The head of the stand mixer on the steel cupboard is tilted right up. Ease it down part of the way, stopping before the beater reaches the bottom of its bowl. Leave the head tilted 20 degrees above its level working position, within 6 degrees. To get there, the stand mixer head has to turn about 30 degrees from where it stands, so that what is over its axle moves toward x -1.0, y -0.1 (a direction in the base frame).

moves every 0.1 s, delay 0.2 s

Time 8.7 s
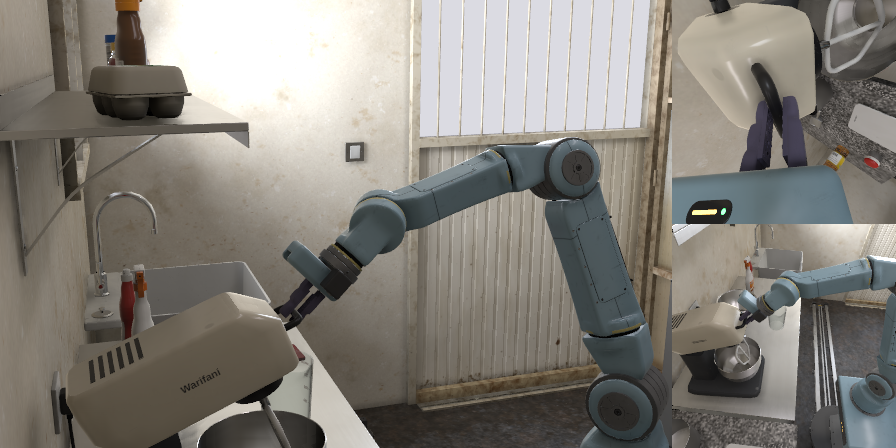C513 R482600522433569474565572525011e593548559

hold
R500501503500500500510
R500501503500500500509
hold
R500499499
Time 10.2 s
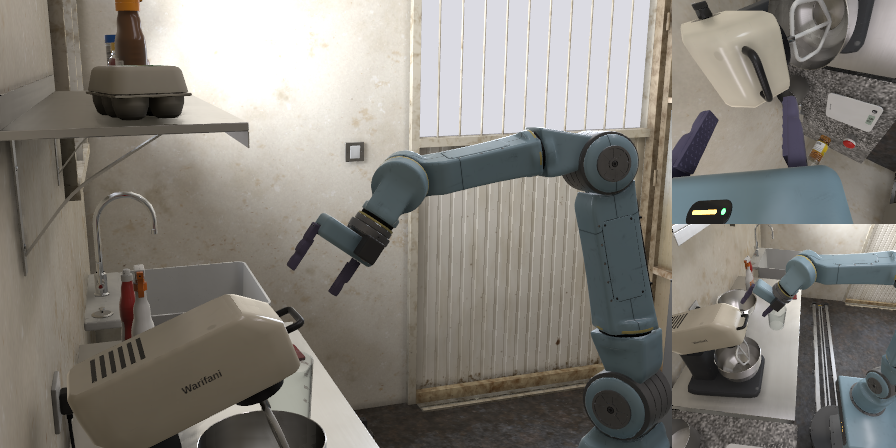C513 R499589529445581479576559529072e606544554

R515487506501500496500
R508493504
hold
hold
hold
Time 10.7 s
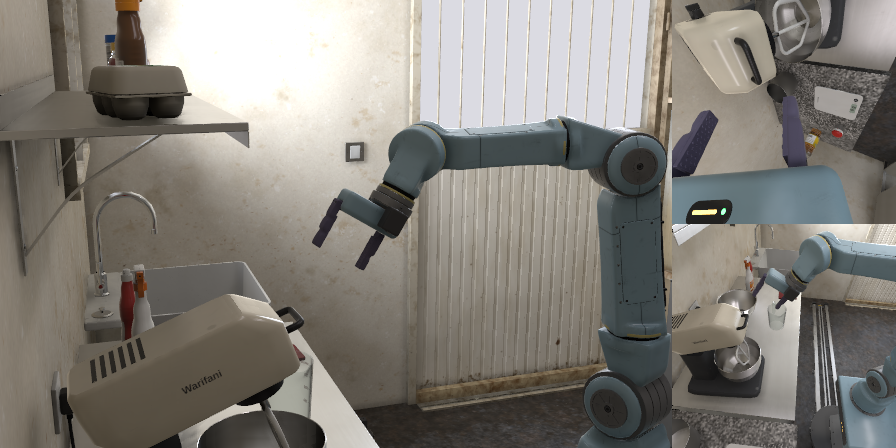C513 R508581532451585481579553531072e614543546

hold
hold
hold
hold
hold
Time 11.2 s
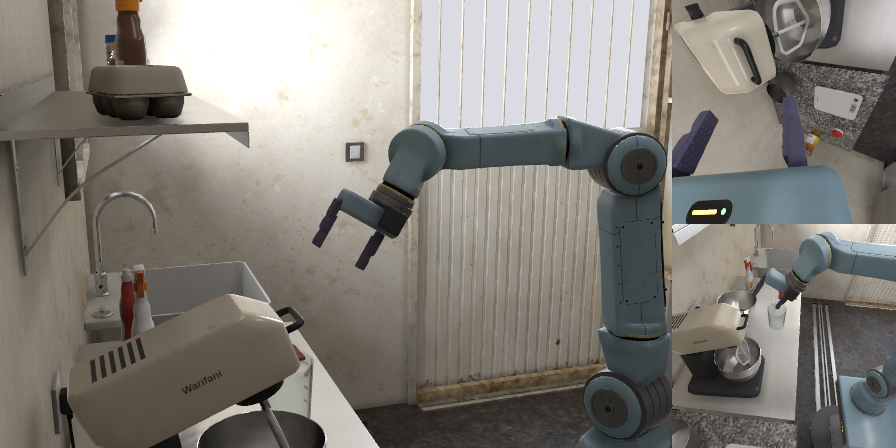C513 R507581532451585481579553531072e614543547

hold
hold
hold
hold
hold
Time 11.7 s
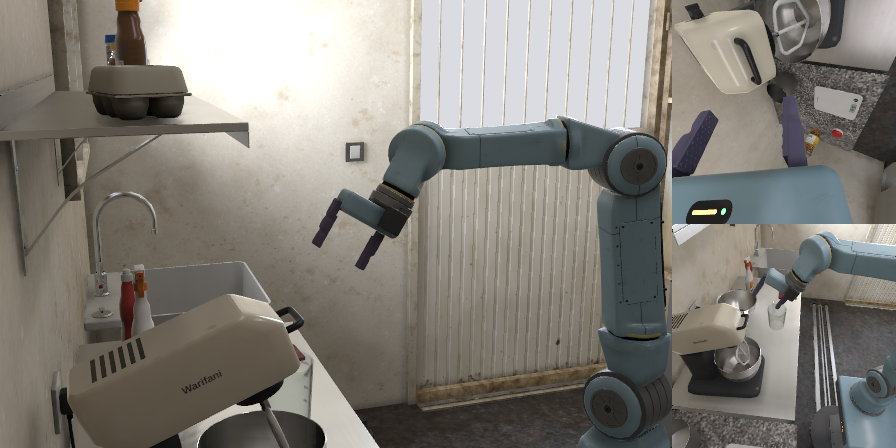C513 R507581532451585481579553531072e614543547

done
